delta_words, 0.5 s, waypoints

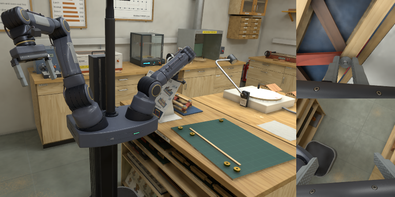R -382 234 827, 36 91 -20, -48 0 -88, 110. L 213 603 1753, 0 100 0, -55 0 -84, 23. Base. Camera 675, 1 33 94, 100 -4 0

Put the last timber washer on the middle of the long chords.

R right 0 tipaway 0 L down 3 open 17 B500500500
